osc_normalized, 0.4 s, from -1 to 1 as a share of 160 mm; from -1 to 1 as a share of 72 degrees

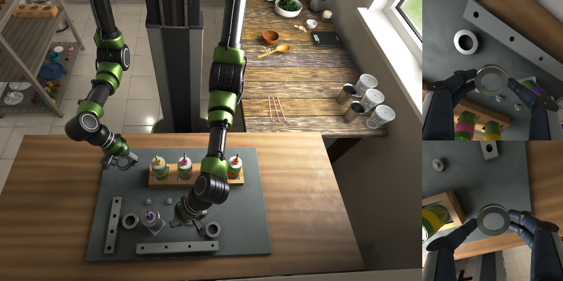R 486 -188 957, 0 -1 -100, -18 -98 1, 50, tips 0 -33 145, 12 34 146, -12 34 146. L 705 61 957, 0 0 -100, 42 -91 0, 50, tips 0 33 145, 12 -34 146, -12 -35 146. Base. Camera 890 77 1808, -50 7 -86, 4 100 6

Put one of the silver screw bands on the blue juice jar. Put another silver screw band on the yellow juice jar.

[0.000, -0.003, 0.209, 0.000, 0.000, 0.000, 0.45, 0.000, 0.000, 0.000, 0.000, 0.000, 0.000, 0.000, 0.000, 0.000, -0.001, 0.003, 0.210, 0.000, 0.000, 0.000, 0.44, 0.000, 0.000, 0.000, 0.000, 0.000, 0.000, 0.000, 0.000, 0.000, 0.000, 0.000, 0.000]
